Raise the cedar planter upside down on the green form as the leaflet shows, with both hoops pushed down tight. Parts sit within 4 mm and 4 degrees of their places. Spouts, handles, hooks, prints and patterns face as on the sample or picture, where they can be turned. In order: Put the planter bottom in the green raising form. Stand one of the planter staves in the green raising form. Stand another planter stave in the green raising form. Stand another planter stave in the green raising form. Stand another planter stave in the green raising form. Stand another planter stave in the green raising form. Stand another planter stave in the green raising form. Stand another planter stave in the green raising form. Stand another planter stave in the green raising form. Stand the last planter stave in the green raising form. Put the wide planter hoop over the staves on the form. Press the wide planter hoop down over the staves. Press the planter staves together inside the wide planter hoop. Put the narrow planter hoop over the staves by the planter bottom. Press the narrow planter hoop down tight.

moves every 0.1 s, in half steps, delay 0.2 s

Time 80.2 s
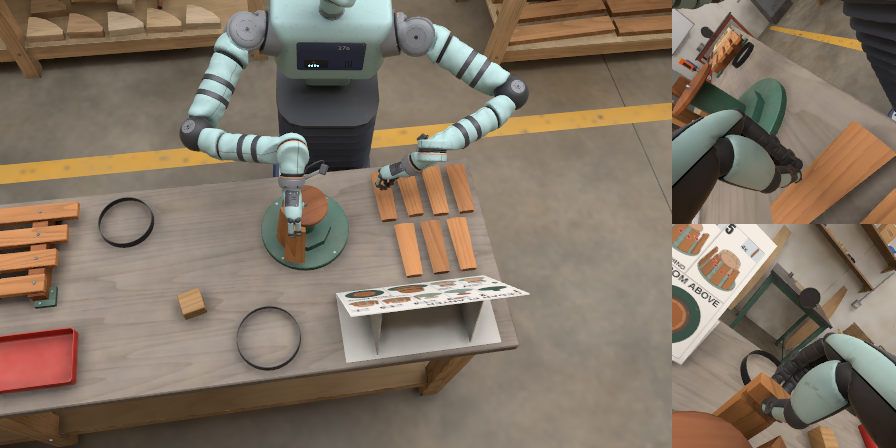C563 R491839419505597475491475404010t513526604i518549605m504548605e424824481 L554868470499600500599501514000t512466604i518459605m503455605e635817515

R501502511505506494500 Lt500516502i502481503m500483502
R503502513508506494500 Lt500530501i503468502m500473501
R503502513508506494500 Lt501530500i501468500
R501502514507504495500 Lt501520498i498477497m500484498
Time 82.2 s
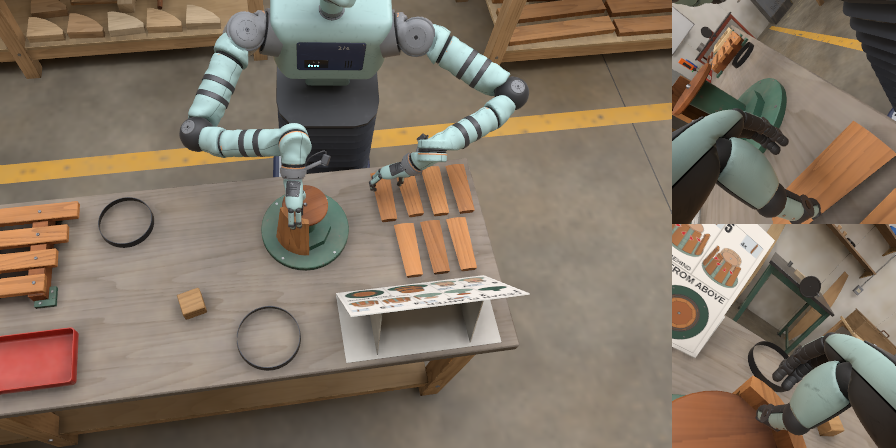C563 R492837427509597478487479403029t513518604i518559605m504559605e424824481 L554869470499600500599501514060t512497604i517424605m503424605e635818515

hold
hold
R503496505497488500500 L500518503
R510492510493478499500 L500538503
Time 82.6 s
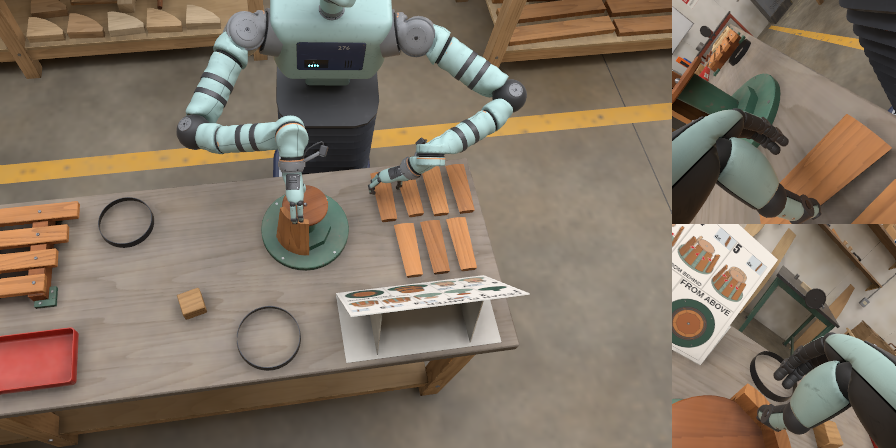C563 R493833428511597478493479403029t513519604i517560605m504560605e423823481 L554873470499600500599501514060t512497604i517424605m503424605e635820515

R512492510493474499500 L497538503
R512494510494474498500 L499526502t500497500i500505500m500503500
R511494509494474498500 L499512502t500494500i500507500m500505500
R512494507496474499500 Lm500505500
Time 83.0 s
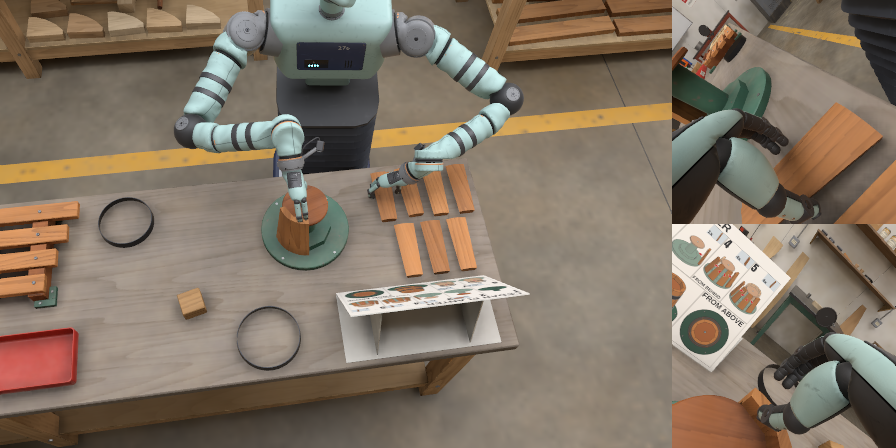C563 R496832429516596476511474404029t513519604i517560605m504560605e420824483 L554881470499600500599501514059t512497604i517425605m503425605e634825515

R512494507496474499500 Lt500495500i500506500m500505500
R512494510494474498500 Lt501500500i500501500m500505500
R512494510494474498500 Lm500505500
R512494507494476498500 Lt500498500i500501500m501500500
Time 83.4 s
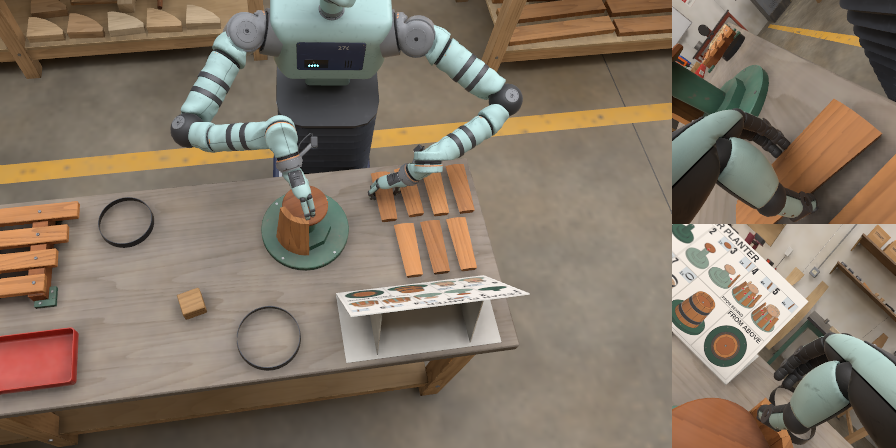C563 R499832430521595476529470409029t513519604i517560605m504560605e417826485 L554882470499600500599501514050t512493604i517430605m503430605e633825515

R512494507494476498500 Lt500495500i500502500m500499500
R512496510494474498500
R512496510494474498500
R512494507494474498500 Lm500501500
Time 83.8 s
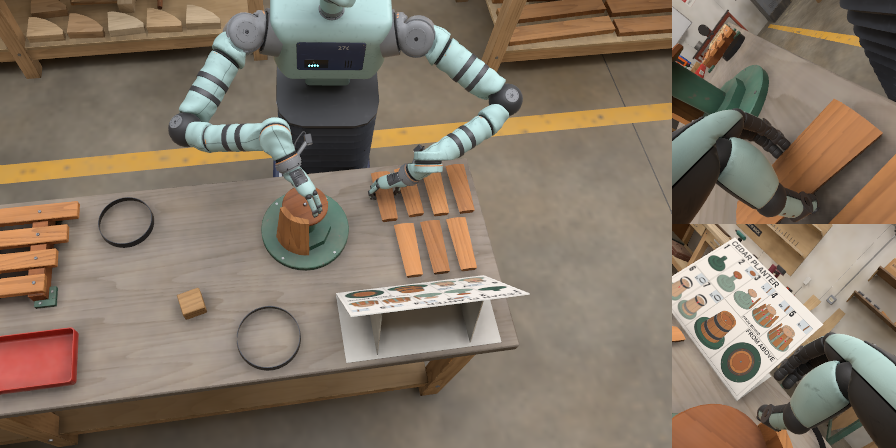C563 R502831432527593476546466418029t513519604i517560605m504560605e416827486 L554881470499600500599501514050t513493604i517430605m503430605e633825515

R512494507495474496500
R512496507495474496500 L499492502
R511498509495474496500 L499470502499502502500
R511496509495474496500 L498446499496504502500
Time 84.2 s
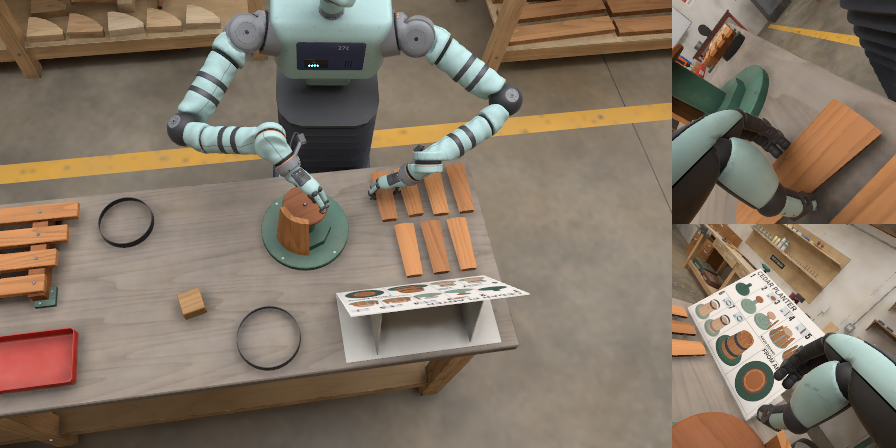C563 R505831433533592478561462430029t513519604i517560605m504560605e415828487 L554881470499600500599501514050t513493604i517430605m503430605e633825515

R512496507495474496500 L495436496489512504500
R512496507495474496500 L494438492482520509500
R512496507497474495500 L492450488481524510500
R514496509498474496500 L492464488481526510500
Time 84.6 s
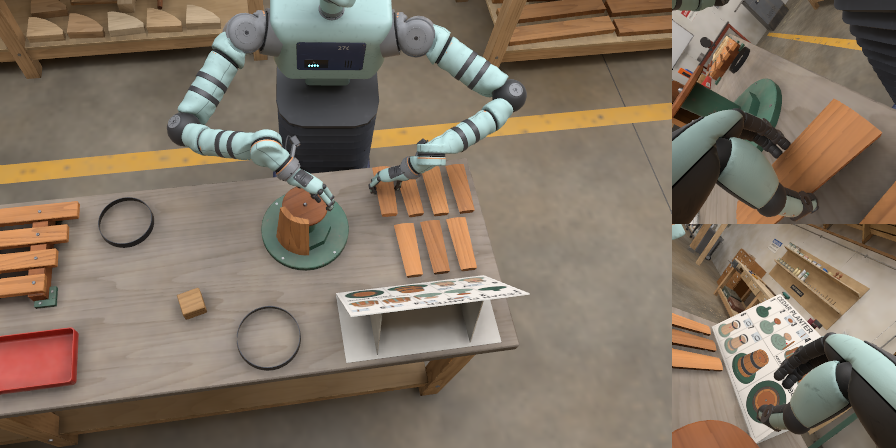C563 R508830435540590482572458445029t513519604i517560605m504560605e415829488 L553869468495600492600506505050t513493604i517430605m503430605e635819515

R514498509497474497500 L492472488478526511500
R514498509495474496500 L492478488478526511500
R512496507497476495500 L492482488478526511500t499497500
R512496507497476495500 L492484488478524511500
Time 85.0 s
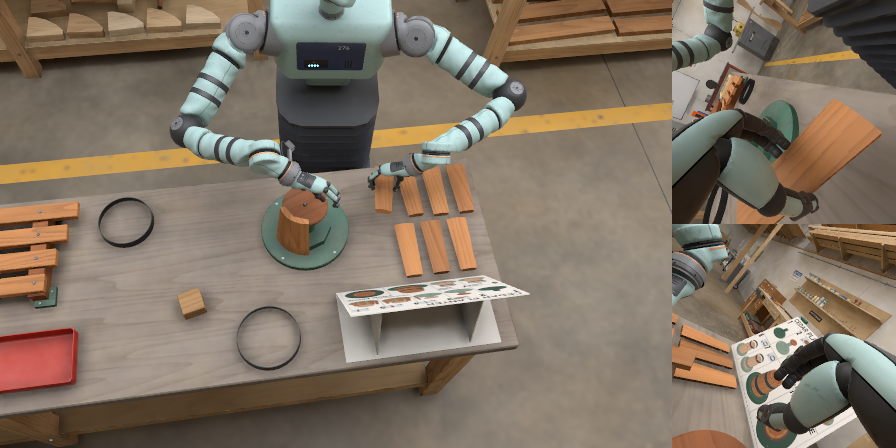C563 R512830436545589489580454462029t513519604i517560605m504560605e417830487 L551862465484596479598513483050t513493604i517430605m503430605e635821515

R514498509497474495500 L493486486478524511500
R512498507497474495500 L492486488478526511500
R512498507497474495500 L492488488478526511500
R514498509497474495500 L490490487478524511500
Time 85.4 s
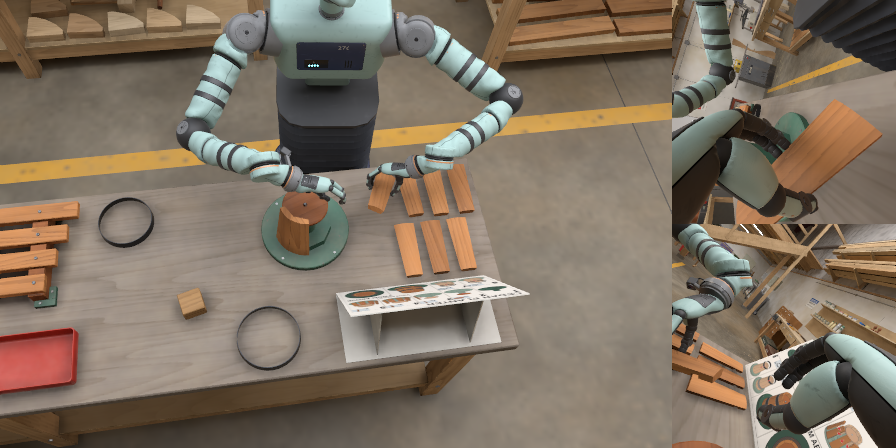C563 R515830437550586496584450479029t513519604i517560605m504560605e422832485 L549860461470590468591517462050t512493604i517430605m503430605e633826515

R514498509498474496500 L491490485480524509500
R512498507498474496500 L493490486480524509500
R512498507497474495500 L492490488478526511500
R512498507497476495500 L492492488478526511500
